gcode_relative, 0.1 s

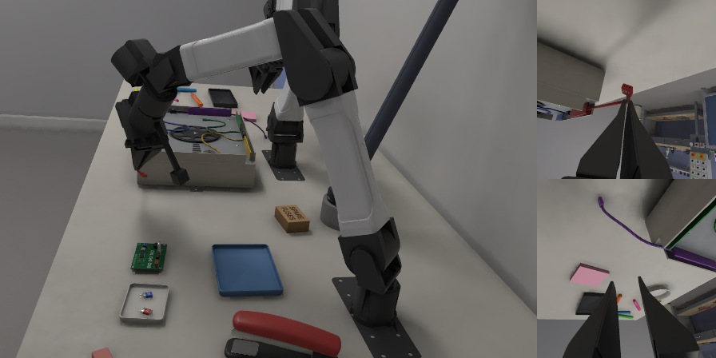R 91 -495 139, 29 -37 -88, 82 58 3, 26. L 410 -67 87, 26 -61 -75, 92 40 -1, 3. Camera 403 918 489, -23 -89 -39, -97 20 10

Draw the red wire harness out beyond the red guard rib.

T1 G91 G1 X0.0 Y0.0 Z0.0 A0.0 B0.0 C0.0 S25.7
T2 G91 G1 X-6.0 Y-0.8 Z-12.7 A0.3 B0.2 C0.0 S2.4
